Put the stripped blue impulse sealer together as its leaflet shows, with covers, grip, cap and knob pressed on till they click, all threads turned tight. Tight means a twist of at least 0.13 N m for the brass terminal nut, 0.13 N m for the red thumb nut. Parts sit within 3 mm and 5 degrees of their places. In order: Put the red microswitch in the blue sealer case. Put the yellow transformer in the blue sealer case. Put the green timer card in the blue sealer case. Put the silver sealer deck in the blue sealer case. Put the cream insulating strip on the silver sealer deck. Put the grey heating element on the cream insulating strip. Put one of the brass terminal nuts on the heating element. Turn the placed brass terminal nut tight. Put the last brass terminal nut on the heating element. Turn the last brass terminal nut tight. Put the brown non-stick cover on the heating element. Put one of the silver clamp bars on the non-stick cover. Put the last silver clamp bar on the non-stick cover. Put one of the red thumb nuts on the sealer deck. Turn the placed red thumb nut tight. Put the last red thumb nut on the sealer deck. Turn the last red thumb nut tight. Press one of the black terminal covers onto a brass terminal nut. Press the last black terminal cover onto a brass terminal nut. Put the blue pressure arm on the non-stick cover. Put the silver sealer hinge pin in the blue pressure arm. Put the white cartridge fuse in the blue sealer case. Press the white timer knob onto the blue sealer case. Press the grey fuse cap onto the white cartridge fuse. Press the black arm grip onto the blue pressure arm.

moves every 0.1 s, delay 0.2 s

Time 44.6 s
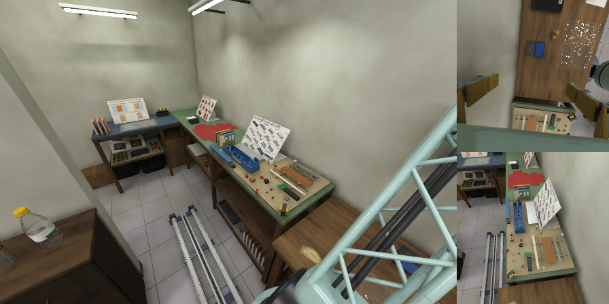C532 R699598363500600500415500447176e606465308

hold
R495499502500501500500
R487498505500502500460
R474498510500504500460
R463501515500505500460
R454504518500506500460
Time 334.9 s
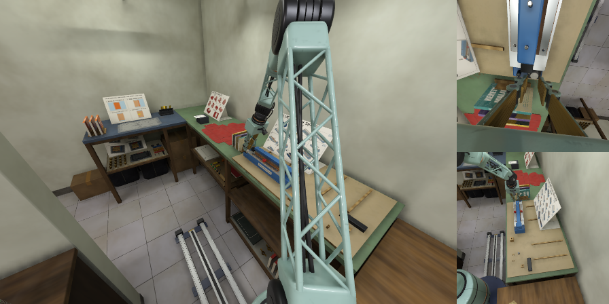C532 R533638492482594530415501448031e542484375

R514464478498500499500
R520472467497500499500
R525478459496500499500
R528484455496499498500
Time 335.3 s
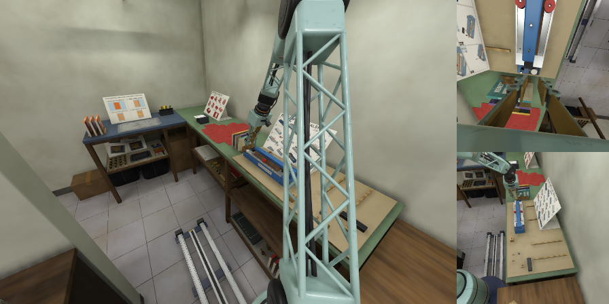C532 R536621485483594529414501448031e542476365

R529488453495499498500
R528492452495500497500
R529495452494500497500
R529496452494500497500
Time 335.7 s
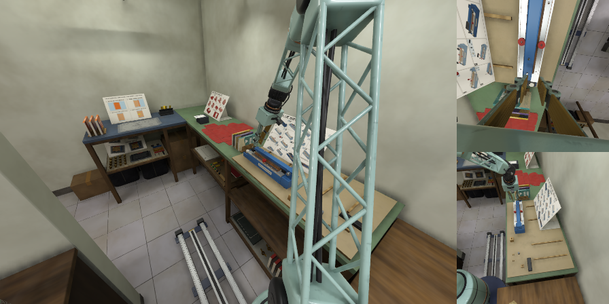C532 R548615467485595526415501448031e546466351

R530498452494500497500
R529500452494500497500
R529501452494499497500
R530503452494499497500
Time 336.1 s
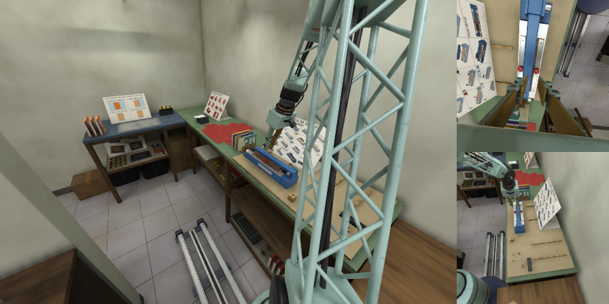C532 R559613447488597522415501448031e550460339

R529503452494500497500
R529505452494500497500
R529507452494500497500
R529508452494500497500
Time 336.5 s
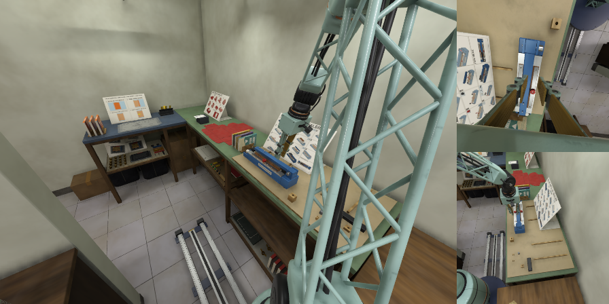C532 R570614430491598518415501447031e553455328

R529509452494500497500
R529511453494500497500
R529512453494500497500
R528514453494500497500
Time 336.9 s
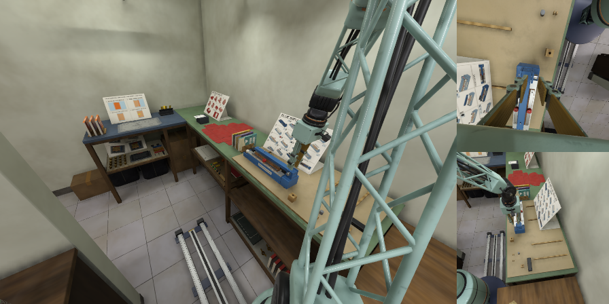C532 R583617408493599512415501447031e556452319

R528517454494500497500
R528520455495500496500
R527522455495500496500
R525527457495500496500
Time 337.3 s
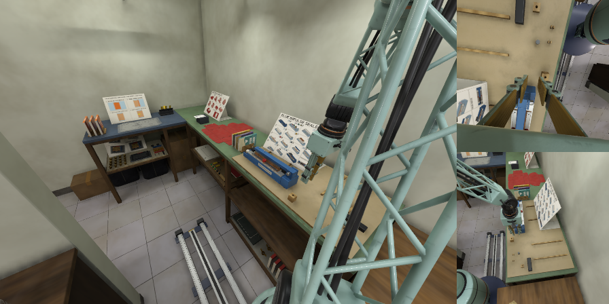C532 R595623389495600507415500447031e560451314

R524531461495500497500
R519534469495500497500
R514533477
R508528486
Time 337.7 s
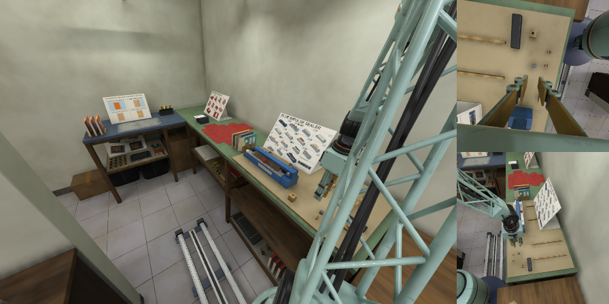C532 R604632374498600504415500447031e567452313

R504520493498500498500
R501512497
R500507500
R500503500
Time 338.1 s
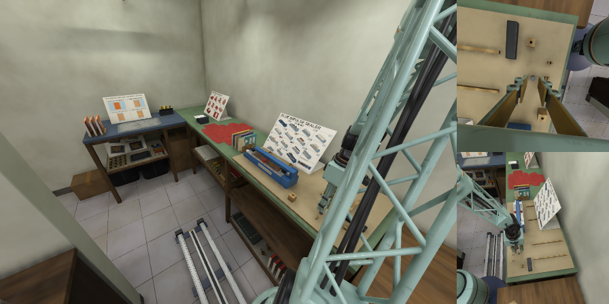C532 R608644367499600501415500447031e574456320

hold
hold
hold
hold
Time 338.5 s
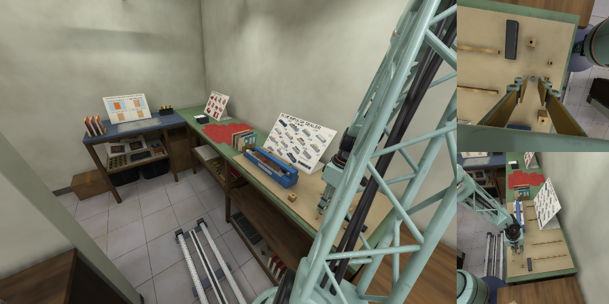C532 R608646368500600500415500447031e575457322

R500506499
R500511499
R501514500
R500512500
R500509500
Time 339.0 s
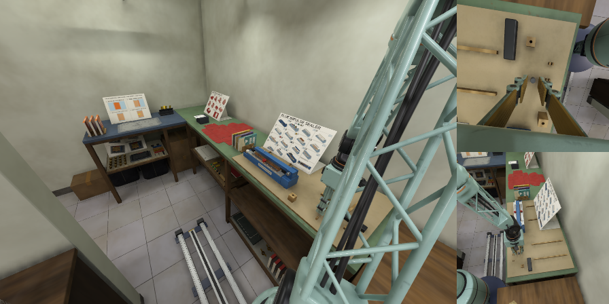C532 R608649367500600500415500447031e576458323

R500506500
hold
hold
hold
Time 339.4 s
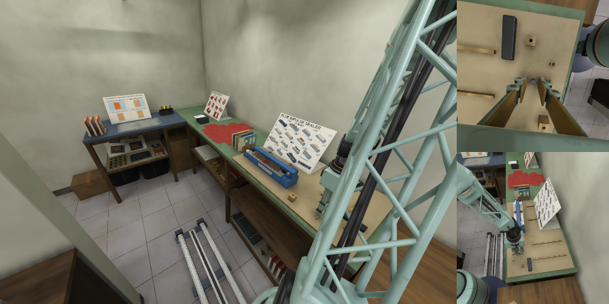C532 R608652367500600500415500447031e578460327

R500500500500500500469
hold
hold
hold
hold
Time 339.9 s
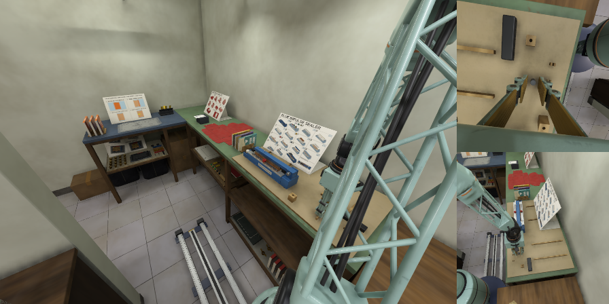C532 R608652367500600500415500447031e578460327

hold
hold
hold
R500491500
R499481501
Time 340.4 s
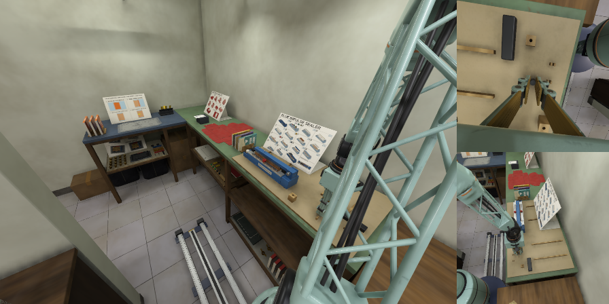C532 R608652367500600500415500447014e578460327

R496468507
R492462516
R486460526
R482464535
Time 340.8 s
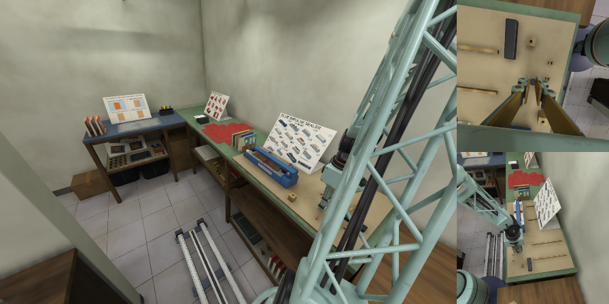C532 R607645368501600501415501447014e574457321

R480470542
R478475545
R476480548
R475482548
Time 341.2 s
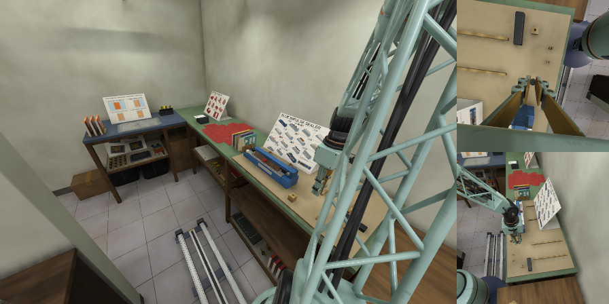C532 R601629381502600499415501447014e563453317

R475485549
R475487549
R475489550
R475491551
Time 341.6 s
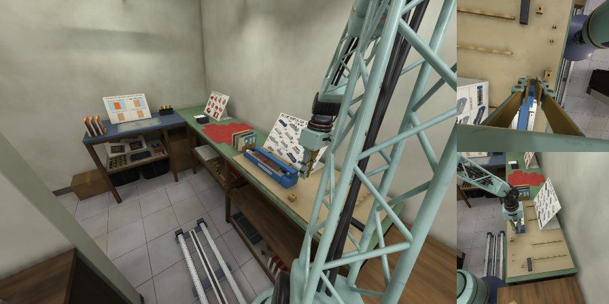C532 R591621401502600499415501447014e558454323

R475493551
R474494551
R474495551
R475497552502501501500
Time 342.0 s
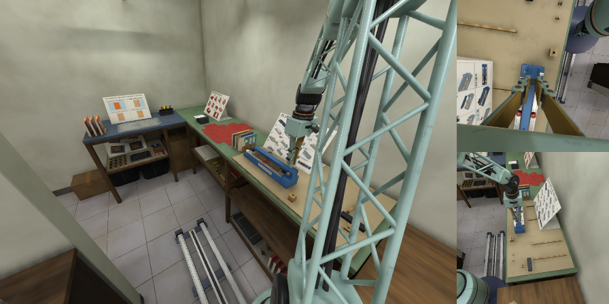C532 R581617421501600499415500447014e554458334

R475499551
R474500550
R474501551
R475502551
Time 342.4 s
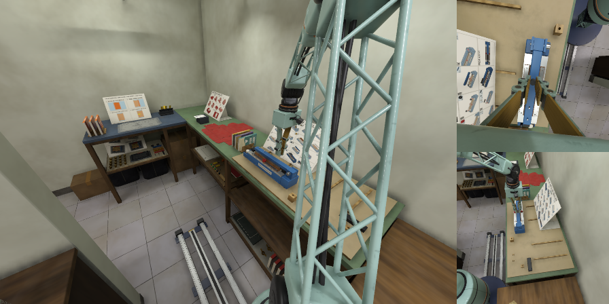C532 R571615441501600498415500448014e551464347

R474504551
R474506551
R474509551
R475512551
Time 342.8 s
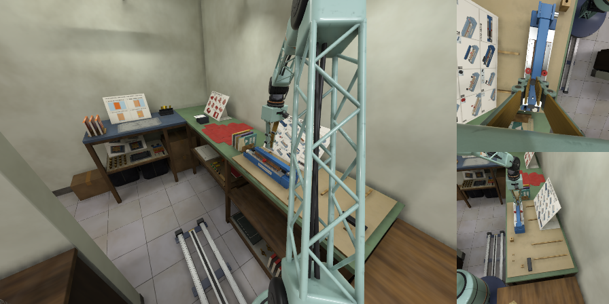C532 R561615459501600498415500448014e547473361

R475516550
R477520548
R480523540
R485525531
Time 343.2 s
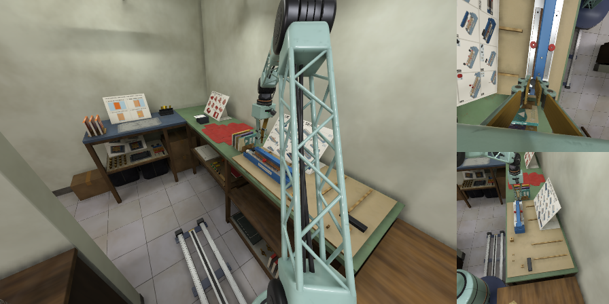C532 R551618480501600498415500448014e542485377

R491523519
R495518510
R498512503
R500507501
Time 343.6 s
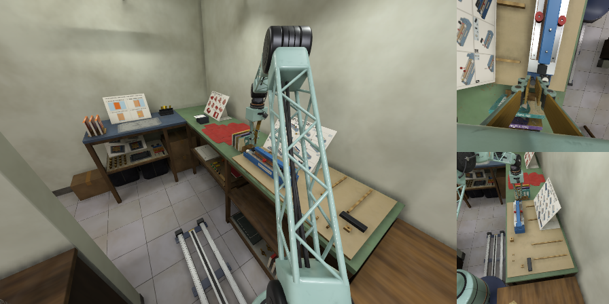C532 R543629495501600498415500448014e539497388

hold
R500501500
hold
hold
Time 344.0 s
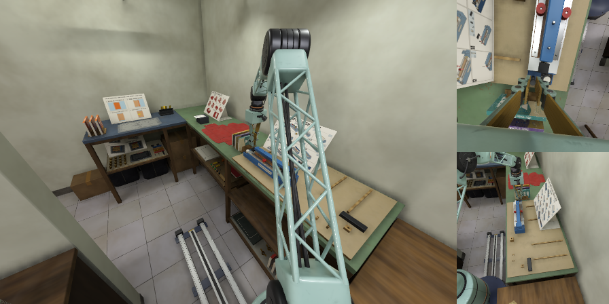C532 R543632496500600500415500448014e539497389

hold
R500504500
R500508500
R500511500
R499510499
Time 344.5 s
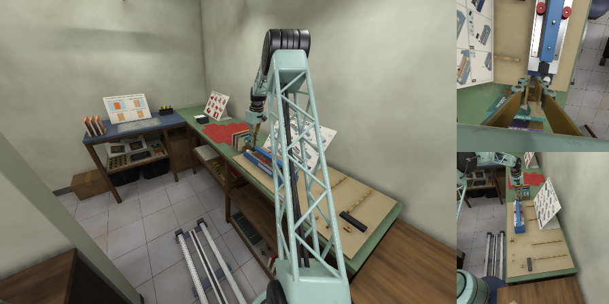C532 R543632496500600500415500448014e539498389

R500510500
R500510500
R500510501
R500510500
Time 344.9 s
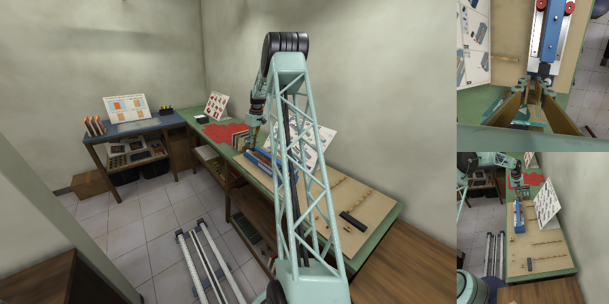C532 R543637496500600500415500448014e539499390

R500510500
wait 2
R500507500
R500503500
R500500500
R500498500
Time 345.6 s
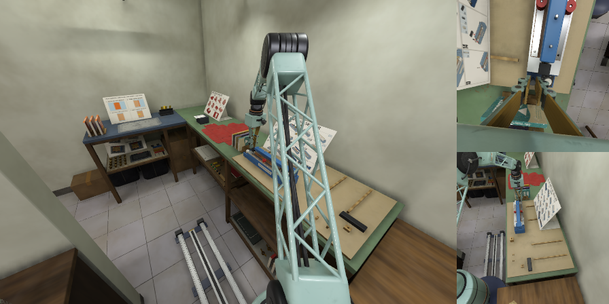C532 R543638496500600500415500448014e539500391

R500497500
hold
hold
R500498500
R500500500
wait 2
R500500500500500500510
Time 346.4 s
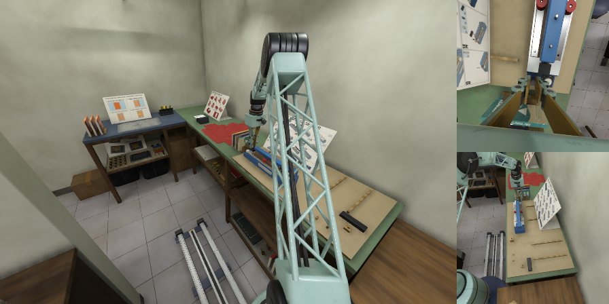C532 R543638496500600500415500448014e539499391

R500500500500500500507
hold
hold
hold
hold
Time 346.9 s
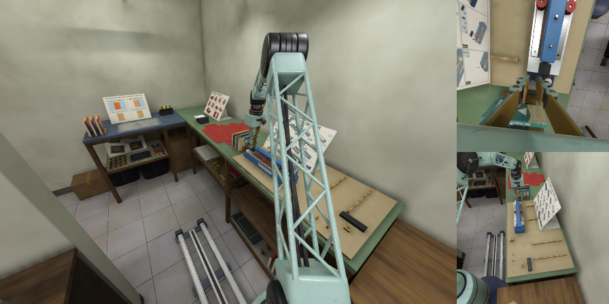C532 R543638496500600500415500448022e539499391

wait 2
R500491500
R501481499
R504470495
R508467488500500500523
R516468476
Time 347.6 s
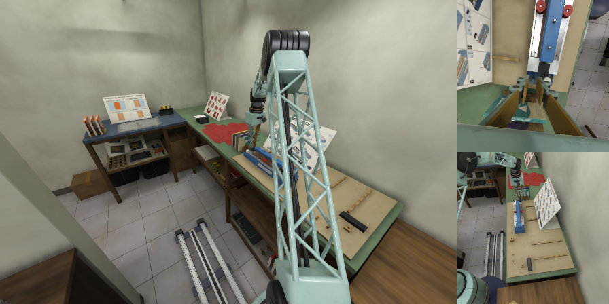C532 R543634496500600500415500448022e539498390

R523472465
R529479457
R531484454
R531488454
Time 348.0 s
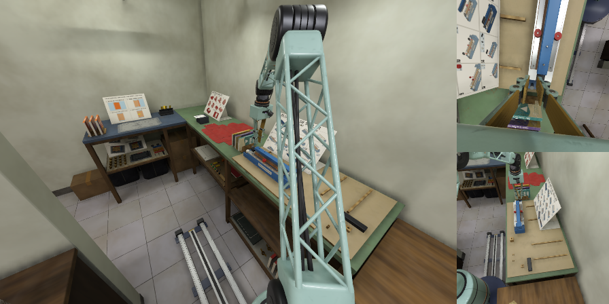C532 R549622487500600501415501448022e542487379

R532491453
R532493453
R533495453
R532496453
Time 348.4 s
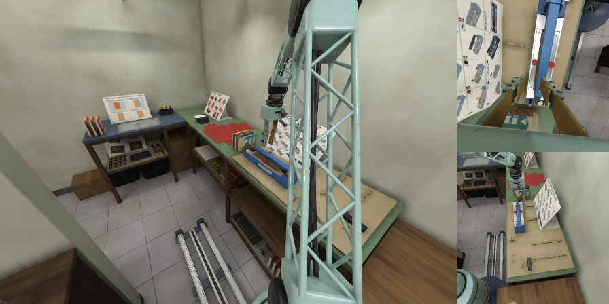C532 R561616468500600502415501448045e548475364

R532498453
R532499452
R533500453
R533500452
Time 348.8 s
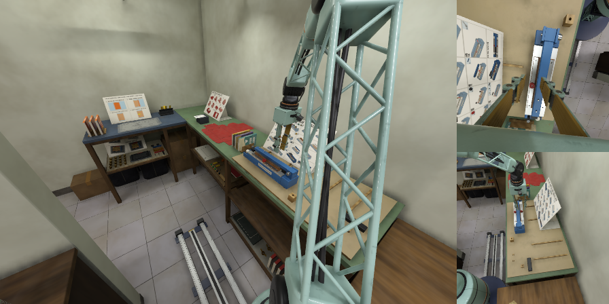C532 R576614447499600502415501448045e553466350

R532502453
R532504452
R533504453
R533505453
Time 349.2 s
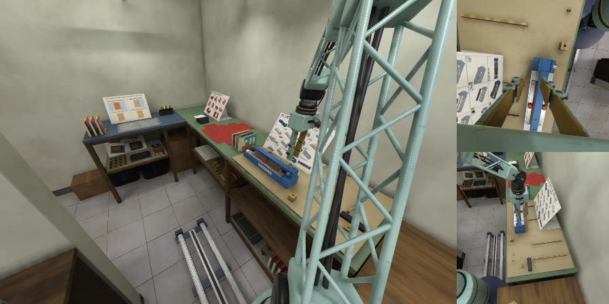C532 R589615427499600502415500448045e558460337

R533506453498499499500
R532508453
R532508453
R532509453
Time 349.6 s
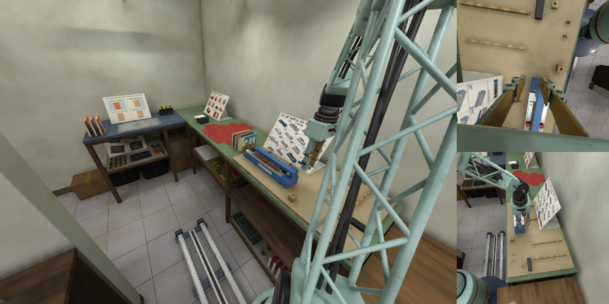C532 R601616410499600502415500447045e563456326

R532512453
R532514454
R532515454
R531517455
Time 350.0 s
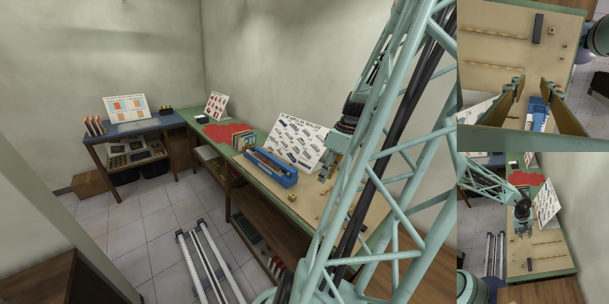C532 R615621389499600502415500447045e568454318

R531520456
R529524457
R528528459
R523531466
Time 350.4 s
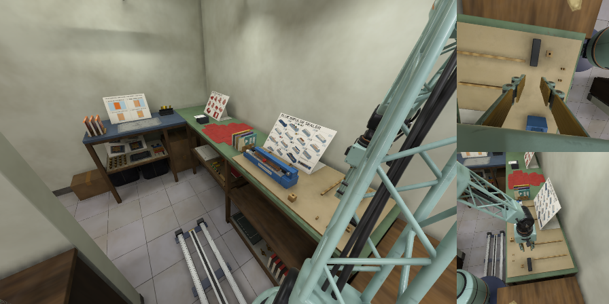C532 R626627373499600502415500447045e575454312

R518532474
R511527485
R505520492
R502513498
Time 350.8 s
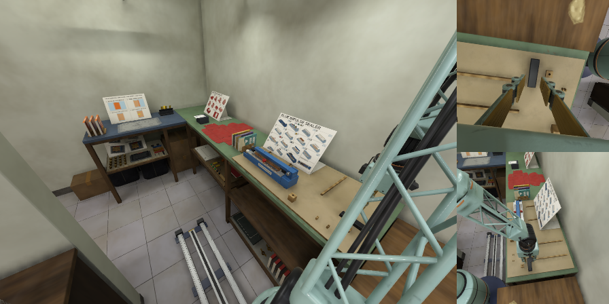C532 R636639358498600502415500447045e586458312

R501508500
R500504500
hold
hold
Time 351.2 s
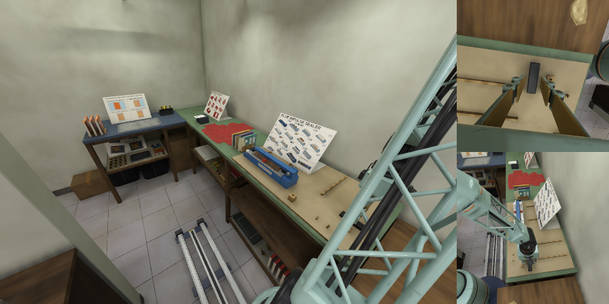C532 R637645356500600500415500447045e591460315

hold
hold
R501505500
R501510499
R501514499
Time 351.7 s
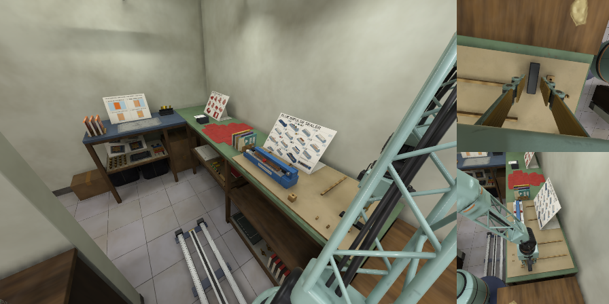C532 R637646356500600500415500447045e591460316

R500512499
R500509500
R500506500
hold
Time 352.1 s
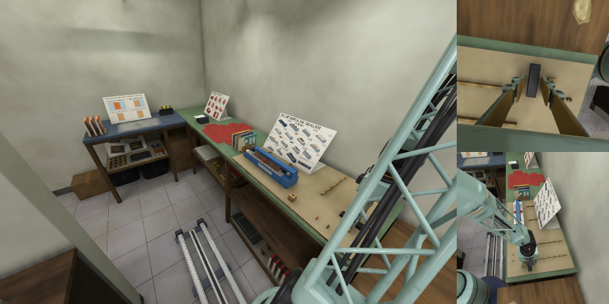C532 R637651356500600500415500447045e594462318

hold
hold
R500500500500500500460
R500500500500500500460
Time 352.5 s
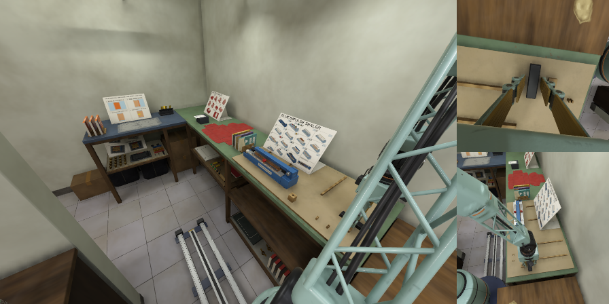C532 R637652356500600500415500447045e595463319

R500500500500500500460
R500500500500500500467
hold
hold
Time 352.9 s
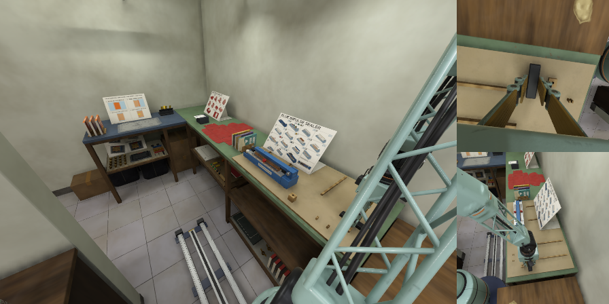C532 R637652356500600500415500447029e595463319

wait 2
R499491500
R498480502
R493468509
R487464518
R479464528
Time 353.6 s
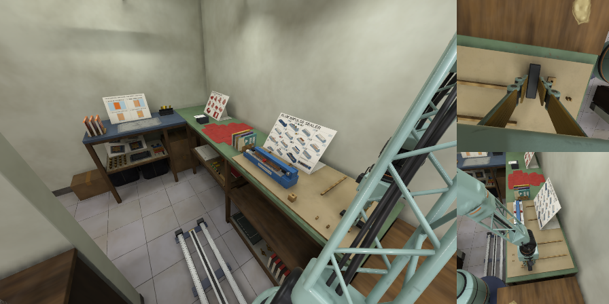C532 R637648356500600500415500447029e592461317

R474468535
R471474540
R469477542
R468481543
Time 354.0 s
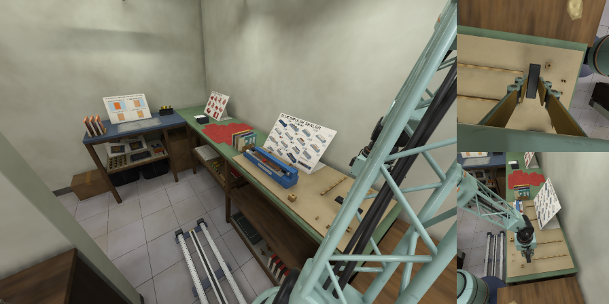C532 R629634366502600500415501447029e579456314

R467483544
R466485545
R466487545
R466489545
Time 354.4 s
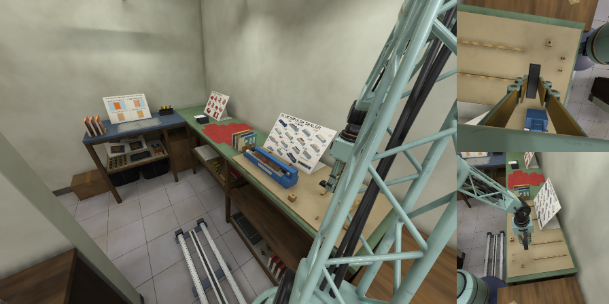C532 R617625384502600499415501447029e569454318

R466490545
R466491545
R466492546
R466493546
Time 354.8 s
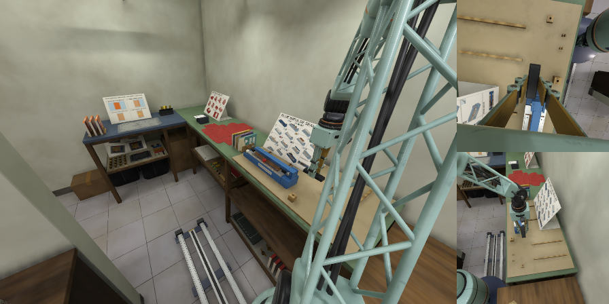C532 R603620402502600499415501447029e563456324

R466494546
R466495546
R465496547
R465497547
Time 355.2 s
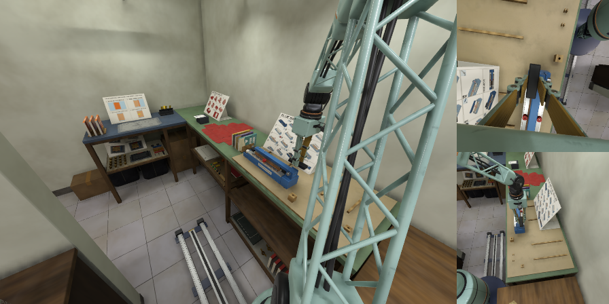C532 R589616420501600499415501447029e558458334

R465498547501501501500
R466499546
R466501546502500501500
R466503546
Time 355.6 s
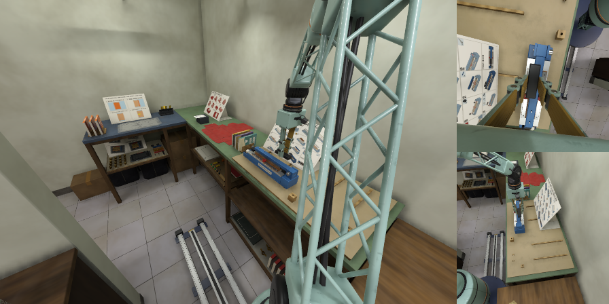C532 R575614439501600498415500447029e552463345

R466505545
R470508540
R476511532
R484511522
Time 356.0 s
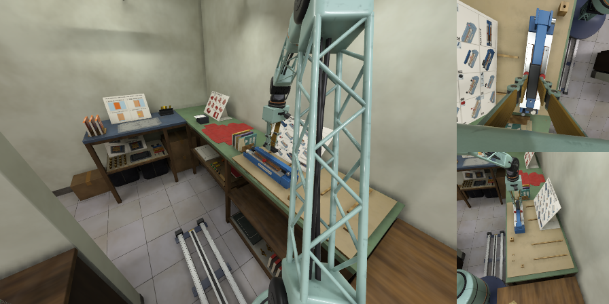C532 R561615458501600498415500448029e547471358

R491510514
R496508506
R499506502
hold
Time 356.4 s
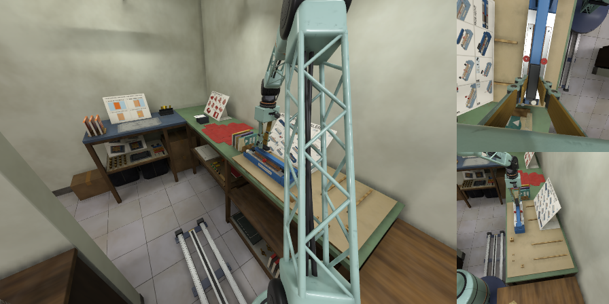C532 R553618467501600499415500447029e544476366

hold
hold
hold
hold
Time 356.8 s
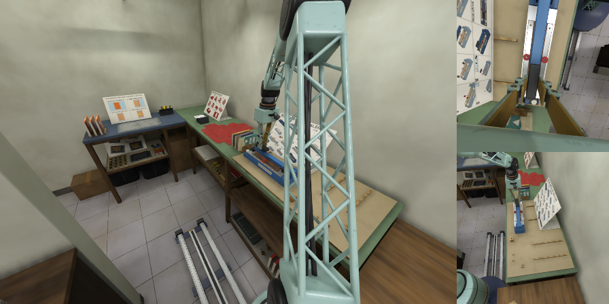C532 R553620468500600500415500447029e544476366

R501504502499501500500
R501507502
R501510502
R500509500
R500509501
R500513501
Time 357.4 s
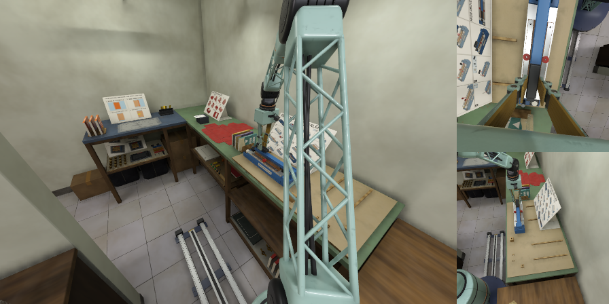C532 R553623469500600499414500448029e544478368

R500514501
R500512500
R500513501
hold
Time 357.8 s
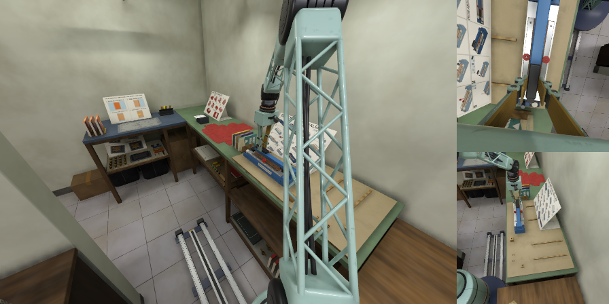C532 R553625469500600500414500448029e544479369

hold
R500508500
R500504500
R500502500
R500500500
